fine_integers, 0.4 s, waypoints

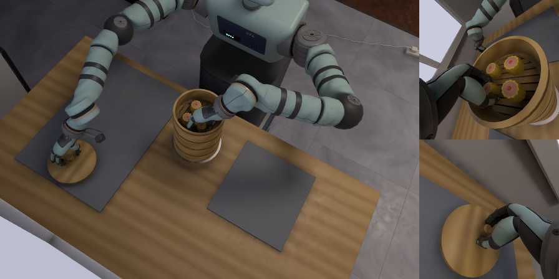R 800 -247 853, 1 0 -100, 93 -37 1, 36, tips 12 15 104, 18 64 106, 4 63 105. L 557 77 998, 0 0 -100, -64 76 0, 21, tips 12 -23 104, 18 -57 105, 3 -57 105. Base. Camera 1006 289 1916, -41 -17 -89, -50 86 7
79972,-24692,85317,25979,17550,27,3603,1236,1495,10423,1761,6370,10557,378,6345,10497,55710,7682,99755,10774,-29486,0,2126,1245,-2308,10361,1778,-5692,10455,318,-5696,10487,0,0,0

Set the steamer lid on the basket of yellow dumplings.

79993,-24665,85252,25990,17555,15,2620,1236,1995,10423,1761,5766,10556,378,5942,10495,55811,7698,99715,10771,-29479,-8,1859,1147,-2308,10361,1778,-5591,10455,318,-5692,10586,16,-12,-1
